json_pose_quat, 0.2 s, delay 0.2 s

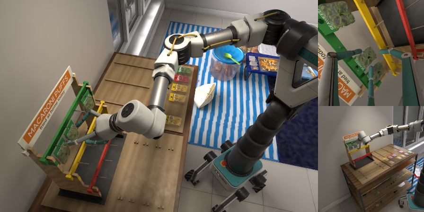R 841 -294 317, 55 -53 -65, 37 85 -38, 65, tips 0 -40 199, 32 18 199, -35 20 199. Base. Camera 844 189 1020, -37 -50 -79, -83 55 4
{"arm": {"position": [0.841, -0.294, 0.317], "rotation": [0.336, 0.110, 0.901, -0.252], "gripper": 0.065, "thumb": [0.000, -0.040, 0.199], "index": [0.032, 0.018, 0.199], "middle": [-0.035, 0.020, 0.199]}, "base": [0.000, 0.000, 0.000]}

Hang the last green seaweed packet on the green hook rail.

{"arm": {"gripper": 0.069, "thumb": [0.000, -0.041, 0.199], "index": [0.035, 0.020, 0.199]}}
